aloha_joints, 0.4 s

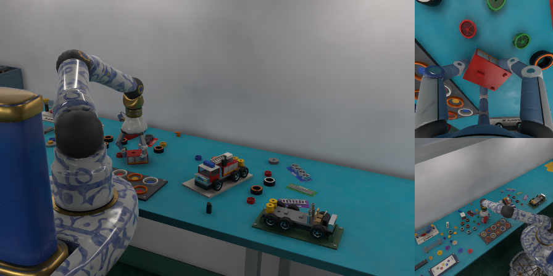R joints -40 73 -47 68 53 61 47, 623 161 33, 0 0 -100, 52 -85 0, 60, tips 0 -37 146, 33 19 146, -34 19 146. Torso joints 587. Base. Camera -778 -595 757, 87 30 -39, 33 -94 2
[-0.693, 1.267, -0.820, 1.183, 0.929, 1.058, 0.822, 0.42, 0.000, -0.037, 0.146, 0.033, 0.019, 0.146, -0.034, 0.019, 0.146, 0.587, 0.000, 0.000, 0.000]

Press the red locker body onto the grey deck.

[-0.717, 1.180, -0.875, 1.241, 0.910, 1.116, 0.795, 0.32, 0.000, -0.024, 0.143, 0.017, 0.010, 0.141, -0.017, 0.010, 0.141, 0.586, 0.000, 0.000, 0.000]
